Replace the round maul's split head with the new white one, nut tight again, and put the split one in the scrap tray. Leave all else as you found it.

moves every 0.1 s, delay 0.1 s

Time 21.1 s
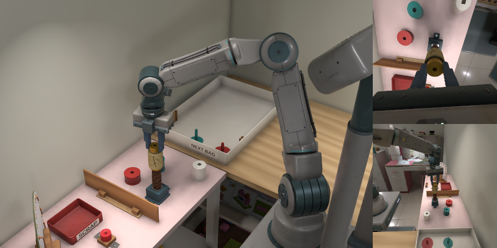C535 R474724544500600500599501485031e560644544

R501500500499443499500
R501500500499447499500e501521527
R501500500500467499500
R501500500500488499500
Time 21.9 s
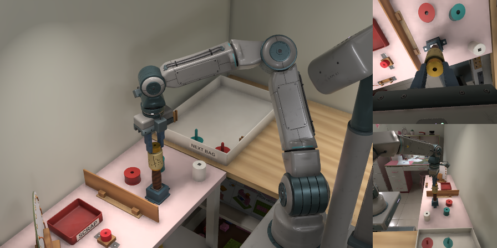C535 R474724544499600500578501563031e561652554

hold
hold
R499500500500504500500
R500500500500524500500
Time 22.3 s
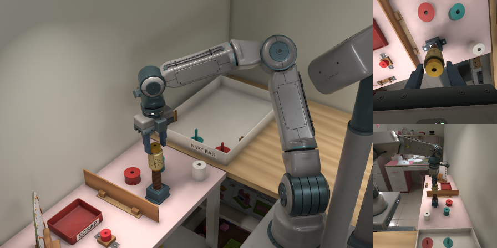C535 R475724544500600500578500562046e561651554

R500500500500545500500
R500499499500555499500
R500500500500557499500e496484475
R500500500501557500500
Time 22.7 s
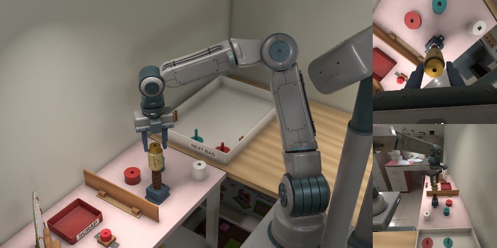C535 R474724544500600500600500501046e560644543

R501500500501557500500
R500499499501557500500e496489478
R500500500500557500500
R500500501500557500500
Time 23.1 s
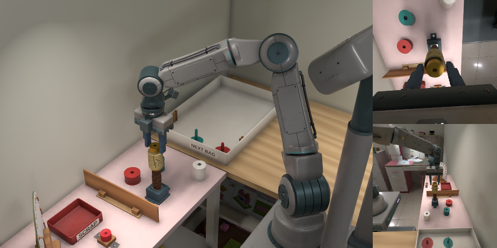C535 R474724544500600500566500425046e558639533

R500499500501557500500
R500499500501557500500
R500500500500557500500
R500500500500557500500e497497490
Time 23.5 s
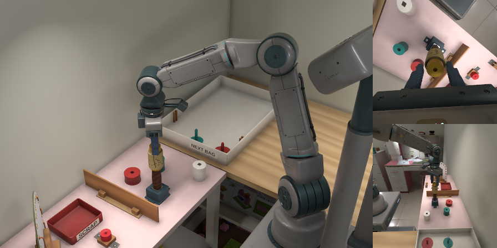C535 R475724544500600500486500401046e556636525

R500500500500556500500
R501500500500557500500
R500500500500557500500
R500500500500557500500
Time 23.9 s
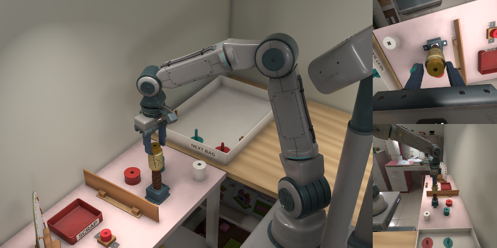C535 R475724544500600500416500445046e554635521

R500500500500557500500
R500500500500557499500
R500500500500557499500e498499495
R500500500501557500500
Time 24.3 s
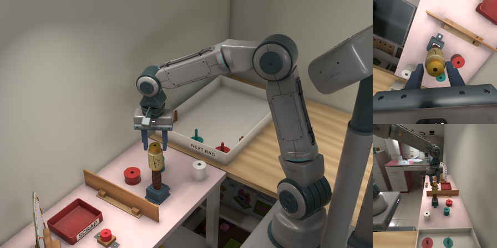C535 R474724544500600500404500528046e553634517

R501499500501553500500
R500499499500533500500
R500500500500512500460
R500501501500501500460
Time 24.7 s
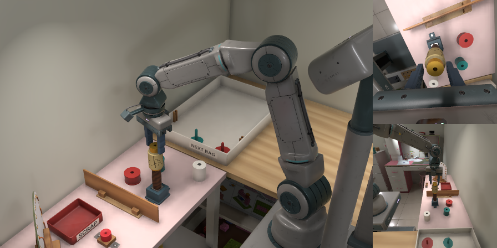C535 R475724544500600500437500578045e552634515

R500500500500499500469
hold
R500500500500496500500
R500500500500476500500
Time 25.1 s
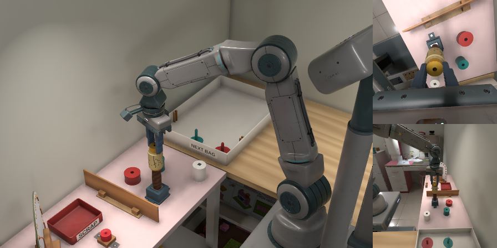C535 R475724544500600500437500578031e552634515

R500500500500455500500
R500500500500445500500e504501509
R500500500499443500500
R500500500499443500500
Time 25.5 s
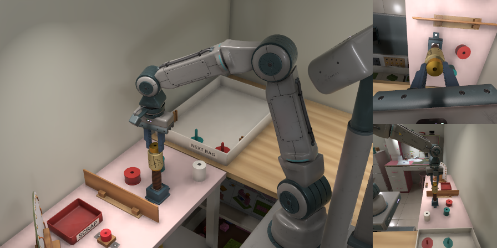C535 R474724544500600500403500523031e553634519

R500500500499443500500
R501500500499443500500
R501500500499443500500
R501500499499443500500e504503513
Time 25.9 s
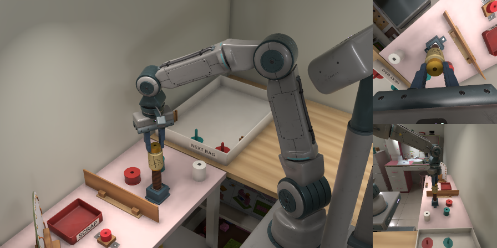C535 R474724544500600500419500441031e555635521

R501500500500443500500
R501500500499443500500
R500500500499443499500e503506516
R500500500500443499500
